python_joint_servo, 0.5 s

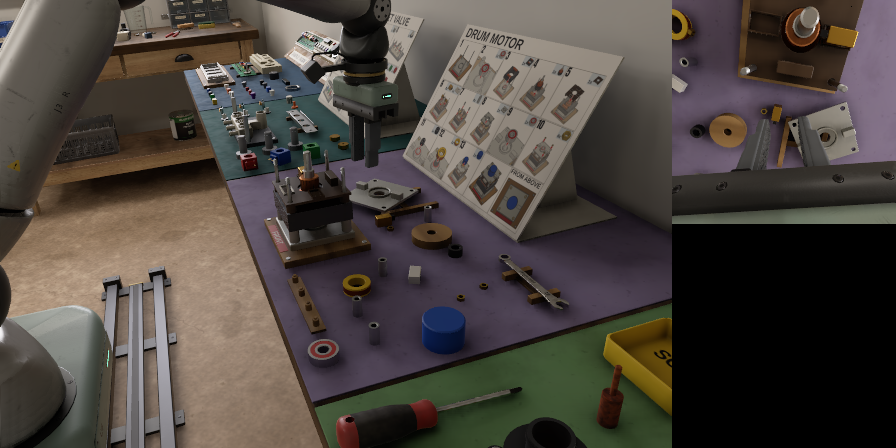R joints -19 34 5 77 -2 72 9, 576 227 127, -5 -1 -100, -26 96 0, 29. Torso joints 458. Camera 300 -566 442, 24 86 -46, 95 -30 -7
arm.servo_j([-0.339, 0.587, 0.091, 1.343, -0.041, 1.260, 0.161])
arm.gripper.move(0.029)
torso.move(0.458)

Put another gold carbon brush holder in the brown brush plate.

arm.servo_j([-0.350, 0.696, 0.028, 1.358, 0.001, 1.137, 0.399])
